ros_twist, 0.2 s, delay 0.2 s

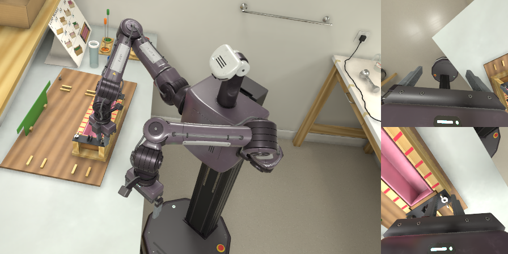R 323 -368 126, -1 0 -100, -10 100 0, 32. L 509 52 328, 0 0 -100, 0 -100 0, 110. Base. Camera 990 458 1280, -61 -38 -69, -65 74 17

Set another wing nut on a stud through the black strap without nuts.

right_twist: {linear: {x: -0.067, y: -0.088, z: 0.132}, angular: {x: -0.04, y: -0.01, z: -0.08}}
right_gripper: {position: 0.032}
left_twist: {linear: {x: 0.000, y: 0.000, z: 0.000}, angular: {x: 0.00, y: 0.00, z: 0.00}}
left_gripper: {position: 0.110}
cmd_vel: {linear: {x: 0.000, y: 0.000}, angular: {z: 0.00}}
